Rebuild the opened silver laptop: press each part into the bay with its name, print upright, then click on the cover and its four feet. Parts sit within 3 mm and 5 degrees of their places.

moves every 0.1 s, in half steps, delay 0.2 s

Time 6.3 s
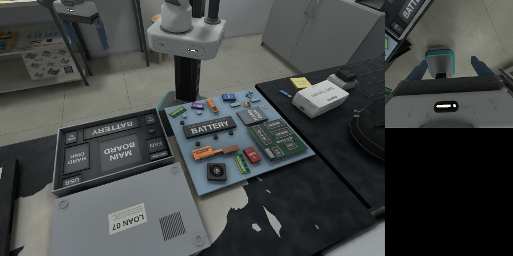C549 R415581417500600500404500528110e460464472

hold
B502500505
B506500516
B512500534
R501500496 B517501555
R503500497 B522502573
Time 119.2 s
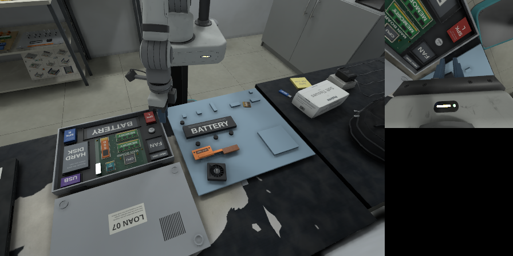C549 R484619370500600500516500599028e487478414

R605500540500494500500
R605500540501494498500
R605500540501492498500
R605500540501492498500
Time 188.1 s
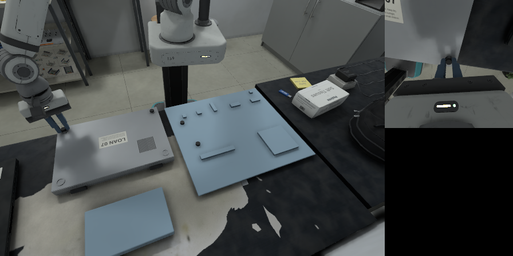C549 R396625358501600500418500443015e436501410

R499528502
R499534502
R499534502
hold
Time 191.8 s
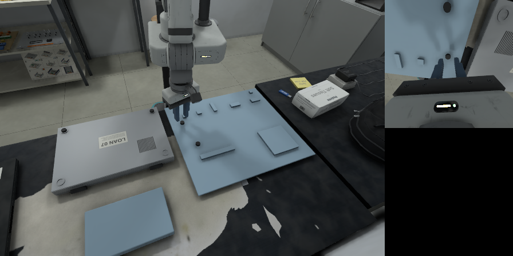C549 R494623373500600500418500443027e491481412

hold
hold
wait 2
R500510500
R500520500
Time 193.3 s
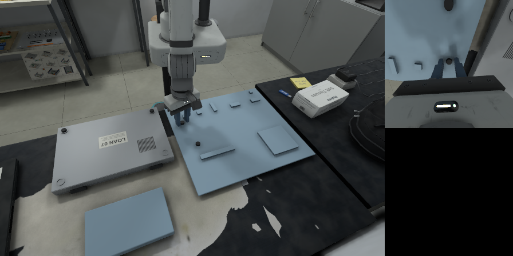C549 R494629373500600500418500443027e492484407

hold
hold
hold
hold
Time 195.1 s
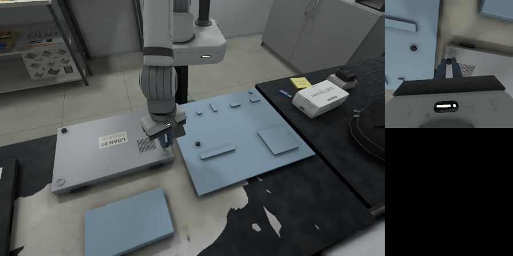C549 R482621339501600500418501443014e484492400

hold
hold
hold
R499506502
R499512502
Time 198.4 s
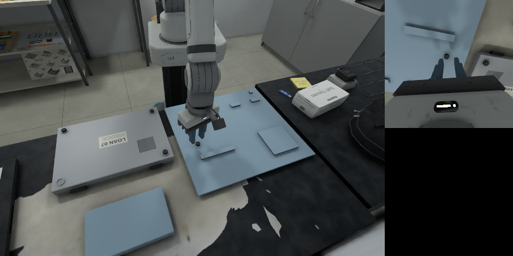C549 R508623349500600500418500443026e499490403

hold
hold
hold
R500510500
R500520500
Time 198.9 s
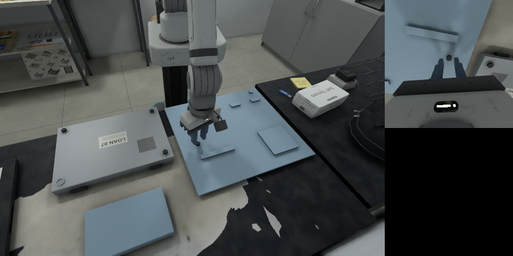C549 R508624349500600500418500443026e499490403

R500524500
R500520500
R499514502
R500508500
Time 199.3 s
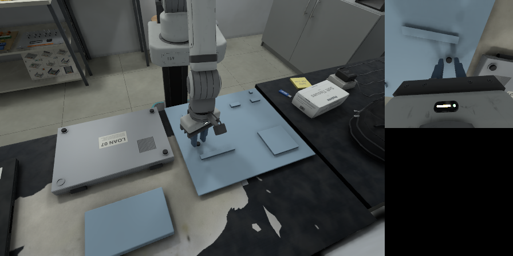C549 R508628349500600500418500443026e499493400

hold
hold
R500500500500500500481
hold
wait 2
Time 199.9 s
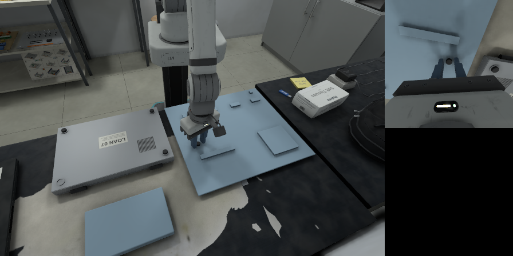C549 R508629349500600500418500443026e499493400

hold
hold
hold
hold
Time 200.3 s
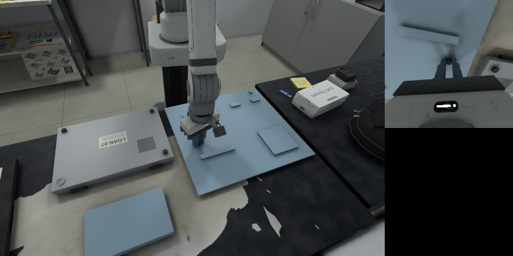C549 R508629349500600500418500443015e499493400

R499484502
R496468499
R481456493
R463456486
R435466475
R412480468502500501500
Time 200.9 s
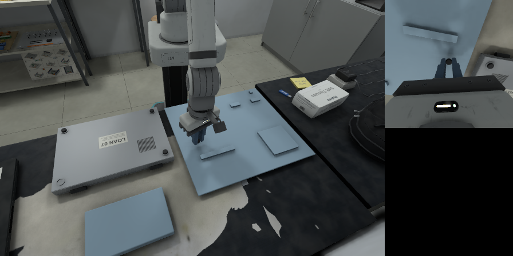C549 R504622348500600500418500443015e497489403

R398492463
R395498460
R397500461
R397500461
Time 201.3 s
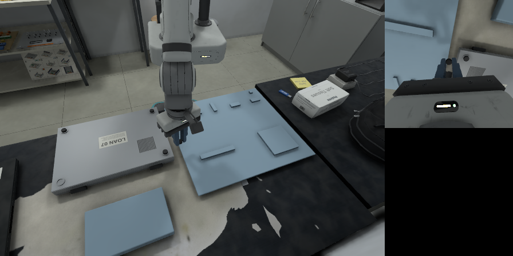C549 R488619342501600501418501443015e486491401

R397500461
R397500462
R397500462
R397498461
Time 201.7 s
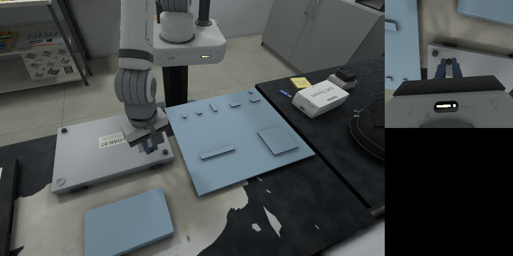C549 R467619334501600501418501443015e474496398

R397498461
R397500461
R397500461
R399500461
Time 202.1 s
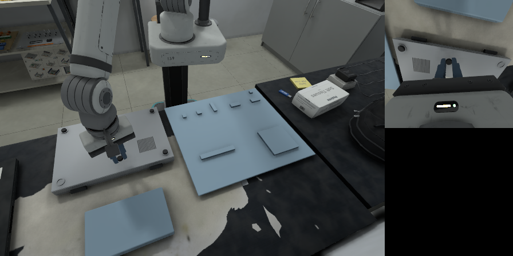C549 R446619326501600501418501443015e463504394

R400502464
R404504465
R416508468
R433510474
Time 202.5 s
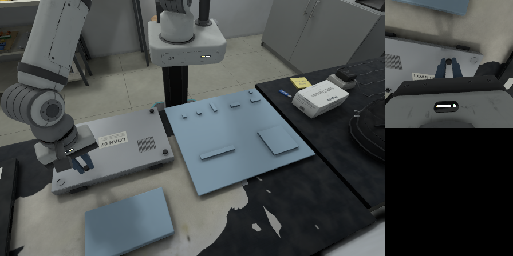C549 R425619318501600501418501443015e453515391

R457514484
R476514491
hold
hold
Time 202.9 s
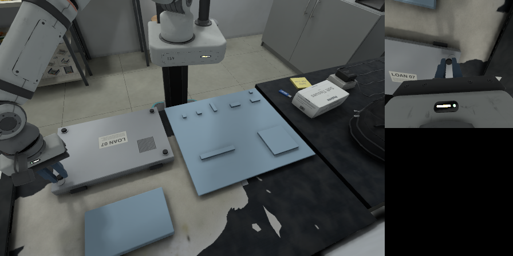C549 R413622313501600500418501443015e447525389

hold
R500508500
R498514499
R497514501
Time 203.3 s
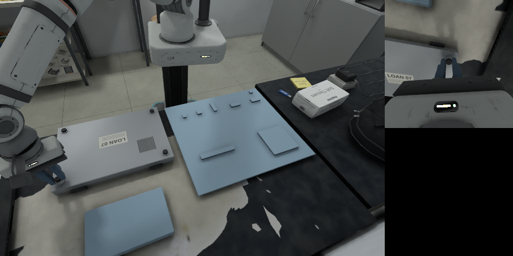C549 R413622313500600500418500443015e447525389

R499510502
R501516503
R500526500
R499534502
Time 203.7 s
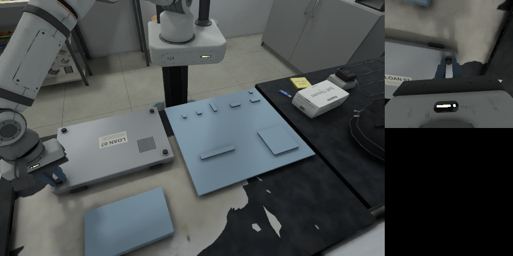C549 R412625313500600500418500443015e447527389

R499542502
R499542502
hold
hold
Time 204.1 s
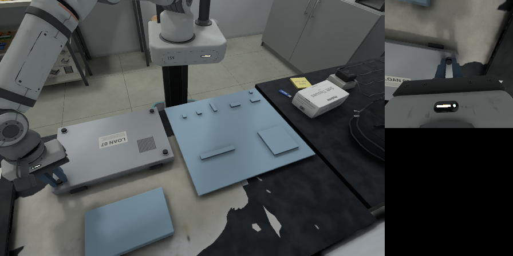C549 R412625313500600499418499443015e447528388

R499524502
R499508502
R499502502
R499498502500500500510
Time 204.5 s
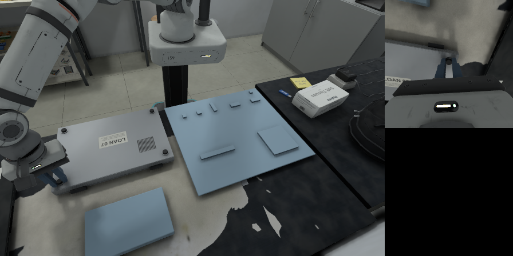C549 R412625313500600500418500443015e447527389

R499498502500500500507
hold
hold
R500496500
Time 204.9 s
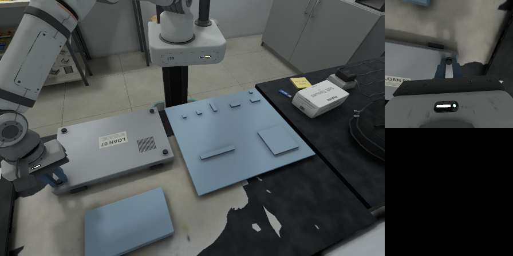C549 R412625313500600500418500443022e447527389

R500486500
R502468501500500500540
R503440503500500500540
R505416510500500500540
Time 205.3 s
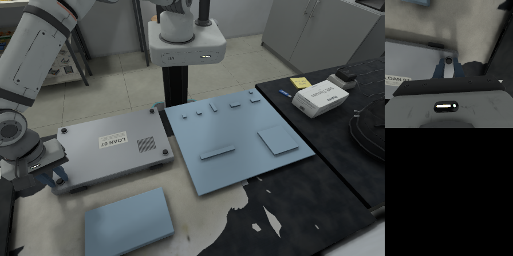C549 R412622313500600500418500443022e447525389

R509402521500500500540
R516404536500500500540
R525420557500500500540
R533440575500500500540
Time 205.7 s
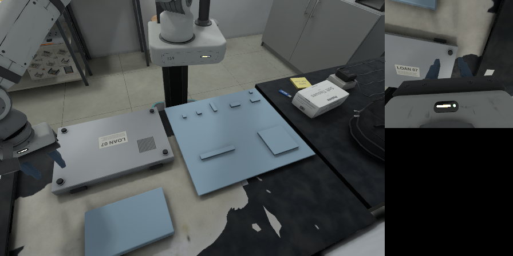C549 R414607316500600500418500443054e450511395

R538464590503500499540
R541482595503500499534
R543496596
R541498593500500500500
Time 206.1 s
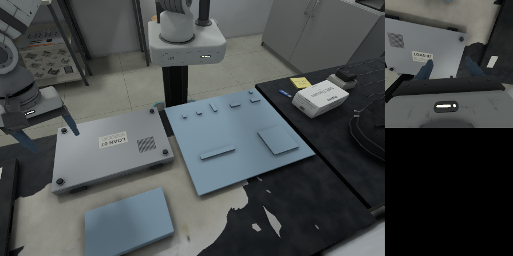C549 R422596334500600500418500443094e455492407

R536500580
R529500565
R520500544
R513500528
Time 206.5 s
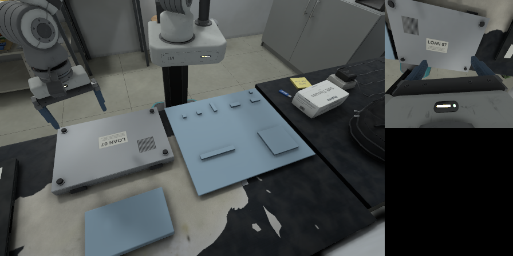C549 R429596349500600500418500443110e459481417

hold
hold
R500500500
hold
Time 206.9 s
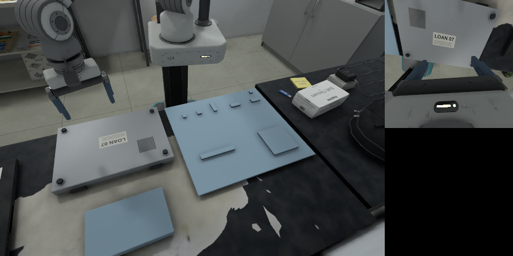C549 R431596354500600500418500443110e460479419

hold
hold
hold
hold
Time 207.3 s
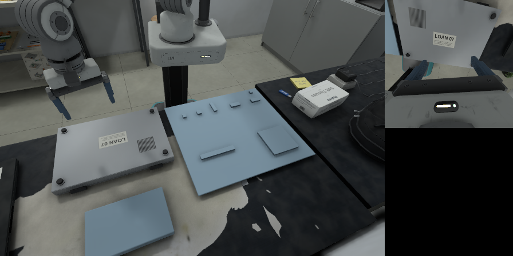C549 R431596354500600500418500443110e460479419

hold
hold
hold
hold
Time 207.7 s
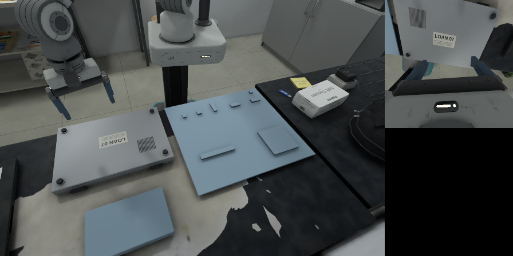C549 R431596354500600500418500443110e460479419

done
